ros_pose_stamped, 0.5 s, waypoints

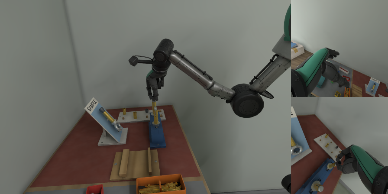R 466 -443 153, 0 -1 -100, 18 -98 1, 0, tips 6 36 124, 23 59 125, 7 45 70, -10 41 62, -21 40 56. L 393 118 569, 49 -63 -60, -82 -56 -8, 96, tips 15 12 123, 21 -106 124, 4 -106 125, -13 -107 122, -28 -104 102. Base. Camera 532 255 398, -4 -94 -33, -100 7 -7
right_pose: {position: {x: 0.4664, y: -0.4434, z: 0.1533}, orientation: {x: 0.996, y: 0.091, z: 0.000, w: 0.005}}
right_gripper: {position: 0.0004}
right_thumb: {thumb_x: 0.0064, thumb_y: 0.0364, thumb_z: 0.1245}
right_index: {index_x: 0.0225, index_y: 0.0587, index_z: 0.1254}
right_middle: {middle_x: 0.0066, middle_y: 0.0450, middle_z: 0.0700}
right_ring: {ring_x: -0.0101, ring_y: 0.0411, ring_z: 0.0623}
right_little: {little_x: -0.0212, little_y: 0.0401, little_z: 0.0562}
left_pose: {position: {x: 0.3933, y: 0.1178, z: 0.5687}, orientation: {x: 0.782, y: -0.434, z: 0.411, w: 0.175}}
left_gripper: {position: 0.0960}
left_thumb: {thumb_x: 0.0150, thumb_y: 0.0120, thumb_z: 0.1231}
left_index: {index_x: 0.0211, index_y: -0.1057, index_z: 0.1242}
left_middle: {middle_x: 0.0040, middle_y: -0.1062, middle_z: 0.1253}
left_ring: {ring_x: -0.0126, ring_y: -0.1069, ring_z: 0.1215}
left_little: {little_x: -0.0281, little_y: -0.1044, little_z: 0.1022}
base: {forward: 0.0000, left: 0.0000, turn_left: 0.000}

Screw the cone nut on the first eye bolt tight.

right_pose: {position: {x: 0.4665, y: -0.4434, z: 0.1534}, orientation: {x: 0.996, y: 0.091, z: 0.000, w: 0.004}}
right_gripper: {position: 0.0000}
right_thumb: {thumb_x: 0.0194, thumb_y: 0.0450, thumb_z: 0.1204}
right_index: {index_x: 0.0175, index_y: 0.0517, index_z: 0.1224}
right_middle: {middle_x: 0.0066, middle_y: 0.0449, middle_z: 0.0700}
right_ring: {ring_x: -0.0102, ring_y: 0.0410, ring_z: 0.0615}
right_little: {little_x: -0.0208, little_y: 0.0402, little_z: 0.0562}
left_pose: {position: {x: 0.3932, y: 0.1178, z: 0.5687}, orientation: {x: 0.782, y: -0.434, z: 0.411, w: 0.175}}
base: {forward: 0.0001, left: -0.0001, turn_left: 0.000}
